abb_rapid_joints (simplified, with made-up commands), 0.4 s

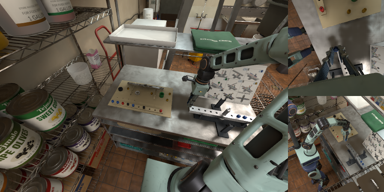R joints 41 28 45 112 -26 50 -73, 471 -31 143, 0 1 -100, 100 1 0, 18. Torso joints 424. Base. Camera -4 154 678, 65 16 -75, 24 -97 0
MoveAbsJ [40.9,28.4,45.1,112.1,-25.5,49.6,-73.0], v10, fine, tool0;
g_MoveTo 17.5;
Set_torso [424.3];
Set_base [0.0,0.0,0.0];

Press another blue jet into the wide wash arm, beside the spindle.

MoveAbsJ [50.7,29.2,43.6,106.2,-24.4,54.0,-86.1], v300, fine, tool0;
g_MoveTo 0.0;
